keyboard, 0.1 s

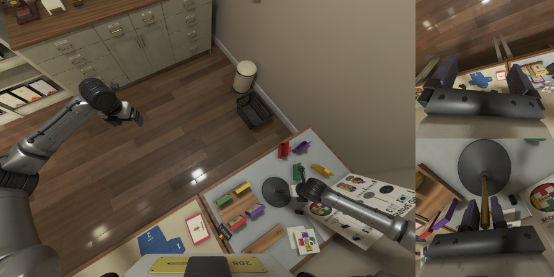R 426 802 16, 1 100 0, 100 -1 4, 24. L -326 541 278, 0 100 0, 100 0 0, 94. Base. Camera 984, 0 94 35, 100 0 0

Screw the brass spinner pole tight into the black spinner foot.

R> q13
